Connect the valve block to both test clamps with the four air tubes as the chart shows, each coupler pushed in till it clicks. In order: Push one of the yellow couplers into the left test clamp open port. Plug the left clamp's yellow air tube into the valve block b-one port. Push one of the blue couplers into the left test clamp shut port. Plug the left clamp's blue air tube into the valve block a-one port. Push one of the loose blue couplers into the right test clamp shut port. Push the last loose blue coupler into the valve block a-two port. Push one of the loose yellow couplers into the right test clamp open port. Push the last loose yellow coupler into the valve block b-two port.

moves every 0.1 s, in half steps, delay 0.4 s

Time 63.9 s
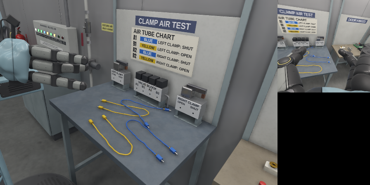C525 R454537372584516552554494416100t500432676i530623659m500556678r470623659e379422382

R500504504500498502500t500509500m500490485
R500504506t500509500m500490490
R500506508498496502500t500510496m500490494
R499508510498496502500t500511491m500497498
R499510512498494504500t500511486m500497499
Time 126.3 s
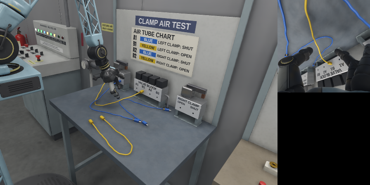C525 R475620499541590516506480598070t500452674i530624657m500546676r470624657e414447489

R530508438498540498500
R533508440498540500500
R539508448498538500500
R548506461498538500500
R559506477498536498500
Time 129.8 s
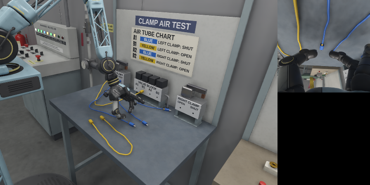C525 R493633449539590479555496583032t500470658i530624657m500526660r470624657e432464493

R500514498502500500500t500501501
R500504500
Rt500502500i500501499
Rt500503500i500500499m500497500
Rt500505500m500495500
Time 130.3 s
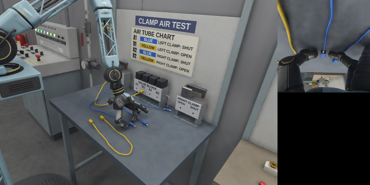C525 R495642447536591480557495582030t500471658i530625657m500525660r470625657e441471491

Rt500505500m500495500
Rt500504500i500501499m500495500
Rt500503500m500495500
Rt500503500m500495500
Rt500504500m500495500
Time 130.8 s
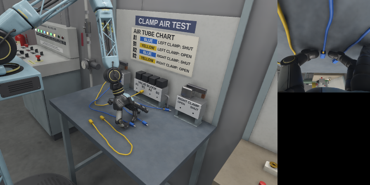C525 R495642447537591481557494582022t500476658i530623658m500521660r470625656e441471490

Rt500504500m500495500
Rt500500499m500498499
Rt500503497i500499501m500493496r500496504
Rt500506496i500496504m500488493r500493506
Rt500508495i500492507m500486492r500493506
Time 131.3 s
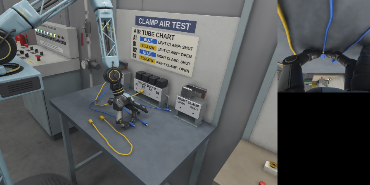C525 R495642447537591481557494582013t500480659i530623658m500516661r470625656e442471490

Ri500490508r500492506
R500496500t500512494m500482490r500492506
R500484498t500517491m500475484r500492506
R498468502496496502500r500492505
R497448514496486502500i500492506m500475484r500492505
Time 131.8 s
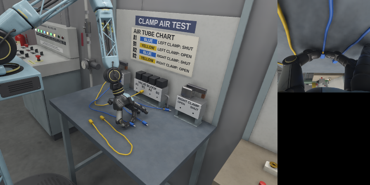C525 R495642447537591481557494582010t500480657i530622660m500513659r470618663e442471490

R499436524494476504500t500513493i500492505m500479488r500492505
R498432532494468504500t500511495i500492505m500483491r500492505
R498438538494464504500t500512493i500494504m500480488r500492505
R496448542494462504500t500514492i500494504m500477486r500494503
R495458548494462504500t500516491i500495503m500475484r500497501
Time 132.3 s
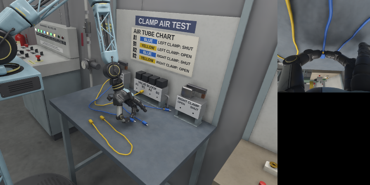C525 R495632450537591482550497587009t500481657i530610669m500513659r470606671e435462488

R495472556494462502500t500517490i500499501m500474482
R492482564494462502500r500498500
R488492569492462502500i500501499r500497501
R490498572492462502500i500504497
R490500574494462502500
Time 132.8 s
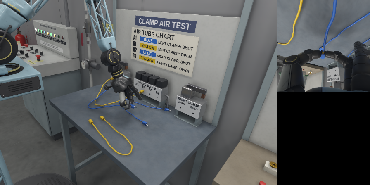C525 R494619462539591490518503598009t500481658i530602674m500513660r470597675e423450485

R490500574494462500500i500499500
R488500571494462500500
R488502573494462500500i500495503
R490500574494462498500i500495503
R490500572494462498500
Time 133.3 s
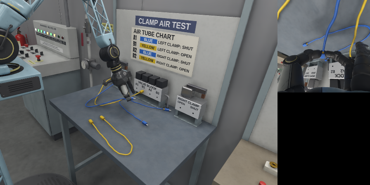C525 R492618480541591498484510598009t500481658i530606671m500513660r470595676e416450491

R490502574496462498500
R494506574496462498500
R500516570494462498500
R506524566494466498500e511524521
R513530559496470498500e521530519
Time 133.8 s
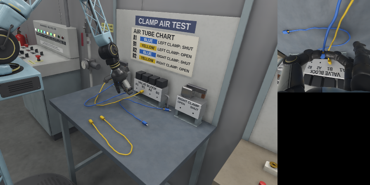C525 R489618500541591506452516586009t500481658i530599675m500513660r470595676e411451497

R516530543498476498500e521530517
R509518523e513520511
R502506508m500474483e504506504
Rt500515491m500476485r500499500
Rt500511494i500498500m500481489r500497501
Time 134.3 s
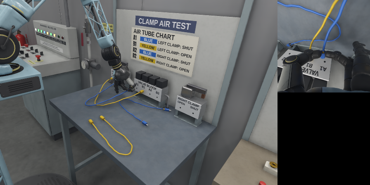C525 R491625515540590514430521568009t500481658i530599675m500513660r470595676e414458502

Rt500508496i500498501m500486493r500496502
R504500502500498500500i500498501m500487493r500498501
R511498511502498498500i500497501r500501500
R517498519504496496500t500508496i500499500
R519498521504496496500
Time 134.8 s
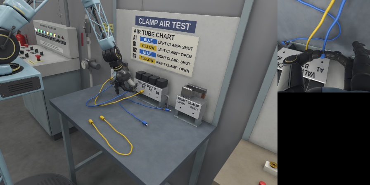C525 R491625517540590515429521567009t500481658i530597675m500513660r470592677e414458503

R519498519504498496500i500499500r500502499
R517498517
R511500515
R509500511
R510498509
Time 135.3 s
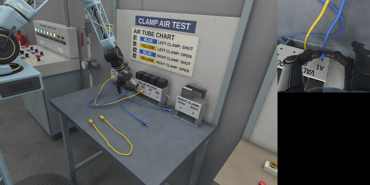C525 R495625521542589518428521566010t500481658i530596676m500514660r470593677e415460504

R510498509t500509495i500501500m500485491
R510500509t500511494m500482490
R510500509t500513493m500480488
R509498511t500514492m500477486
R511498511t500516491m500475484
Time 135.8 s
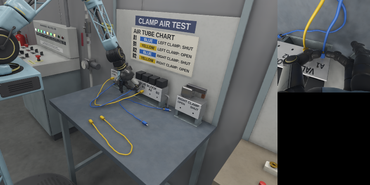C525 R497625523542589518428521566010t500481658i530594676m500514660r470594676e416461503

R511500513m500473483
R511500513
R511498511
Rt500516491
hold
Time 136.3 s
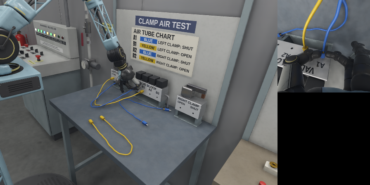C525 R499625524543589518428521566009t500481657i530595676m500514659r470594676e417461503

hold
R508498508
R504498504
R500500502
R498500498
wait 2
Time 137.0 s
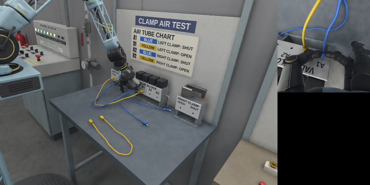C525 R498625524543589519428521566009t500481657i530595676m500514660r470594676e417461503

Rt500514492i500498501m500478486r500498501
Rt500511494i500496501m500483490r500495502
R498500498t500508496m500487493r500496502
Ri500498500r500499500
Rt500509495i500502499m500486492r500502499
Rt500511494m500483490r500503499
Rt500512493i500503499m500480488
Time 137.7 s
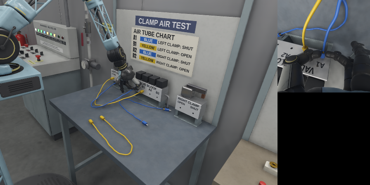C525 R498625524543589519428521566009t500481658i530592677m500513660r470592677e417461503

Rt500514492m500478486r500502499
R496500494t500516490m500474483
R491500489t500517489m500474482
R485500483t500518489m500473482
R481498479
R481498479
R485498483t500516491m500475484r500499500
R485502485t500513493i500497501m500479488r500497501
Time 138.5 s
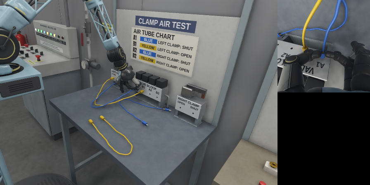C525 R498625524543589519428521566009t500481658i530594676m500513660r470594676e416461504

R485500485t500510495i500495502m500484492r500495502
R487498485t500509496i500498501m500486493r500498501
R487500485i500501500r500501500
R489502489t500509495
R494500496
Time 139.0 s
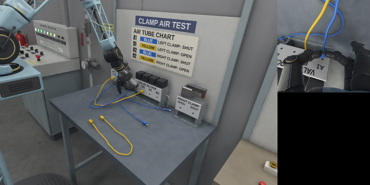C525 R493625519543589519428521566009t500481658i530593677m500513660r470593677e413460504

Ri500501499r500501499
hold
hold
R510500509500498500500
R519500517502496498500
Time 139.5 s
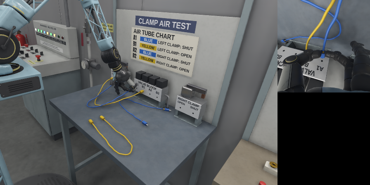C525 R491625517543589519428521566009t500481658i530593677m500514660r470593677e412459505

R523502521502496498500
R519502521502496500500
R515500519
R515498513
R511500513
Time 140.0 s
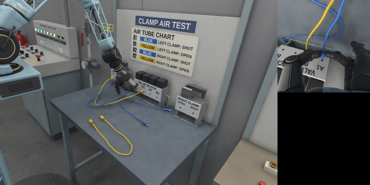C525 R494625519543588520427521565009t500481658i530593676m500514660r470593676e414460505

R509498513
R509498511t500511494i500501500m500483490r500501500
R510500509t500512493m500481488
R510500509t500514492m500478486
R511500511t500516491m500476485
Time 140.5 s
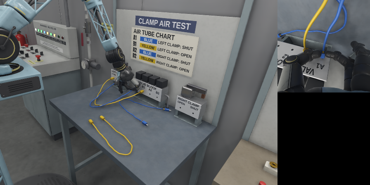C525 R497625523542588521426520564009t500481658i530593676m500514660r470593676e417461503

R511500513t500517490m500474483
R511500515t500518490m500473482
R511500513
R511500513
R511500513500498498500
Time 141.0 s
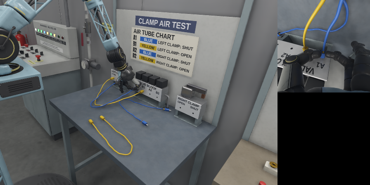C525 R498625524542588521426520564009t500481658i530595676m500513660r470595676e418461503

hold
hold
R511502513
hold
R513500515
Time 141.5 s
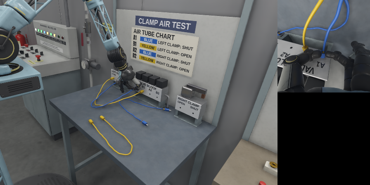C525 R499625524543588521426521564009t500481658i530595676m500514660r470595676e417461504

hold
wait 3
R509500511
R504500506
R502502502
R498502498
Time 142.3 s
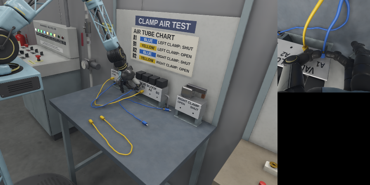C525 R499625524543588521426521564009t500481658i530595676m500514660r470595676e417461504

hold
hold
Rt500513492m500478487
Rt500505498m500492497
Rt500499500m500499500
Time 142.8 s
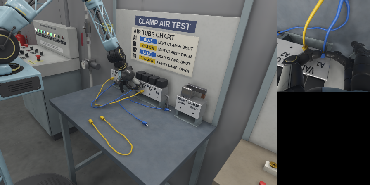C525 R498625524543588521426521564009t500481658i530595676m500513660r470595676e416461504

R500500500m500501500
Rt500499500
Rt500499499m500500499
Rt500497499m500502499
Rt500493500i500510495m500507499r500510495
Rt500492500i500519489m500510499r500517491
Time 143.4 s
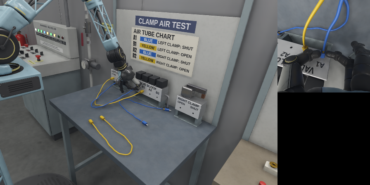C525 R498625524543588521426521564013t500480658i530595676m500516661r470595676e417461504

Rt500496500i500520488m500507500r500517491
Rt500499500i500519487m500503500r500516489
Rt500501500i500513490r500514489
Ri500509493r500511491
Ri500505496
Rr500504497
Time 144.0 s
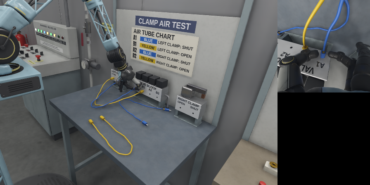C525 R498625524543588521426521564028t500473657i530612666m500524660r470611668e417461504

R502500502
R500496500
R494478492500502500500
R487460477502506502500t500498500m500502500
R485460455504516502500
